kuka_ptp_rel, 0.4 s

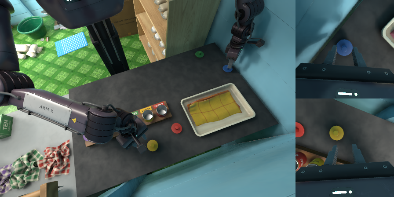R joints 58 17 -75 70 -68 -35 109, 555 -32 102, 23 8 -97, 34 -94 0, 37. L joints 43 86 -85 81 -34 -3 117, 370 605 58, 21 13 -97, 52 -86 0, 39. Torso joints 816. Base. Camera 654 14 693, -41 10 -91, 40 91 -8

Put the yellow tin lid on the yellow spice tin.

R: PTP_REL {A1 0.71, A2 -8.56, A3 -2.14, A4 -13.93, A5 6.06, A6 2.77, A7 -8.52}
R: GRIP(37.0)
L: PTP_REL {A1 0.01, A2 0.06, A3 0.01, A4 0.12, A5 -0.01, A6 -0.07, A7 0.03}
